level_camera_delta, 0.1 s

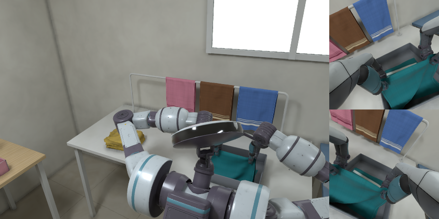R 424 860 1092, -19 98 -4, 46 12 88, 0, tips 21 49 153, 30 66 154, 6 65 154. L 260 860 1176, 8 98 -19, -45 -13 -88, 0, tips 22 -48 153, 30 -66 154, 6 -61 155. Base. Camera 1816, -2 44 90, 100 4 0

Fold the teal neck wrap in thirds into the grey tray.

R506512511498500501501t501509497i500493498m500498499 L506511512498500501500t501491497i500505498m500504498 B500500500
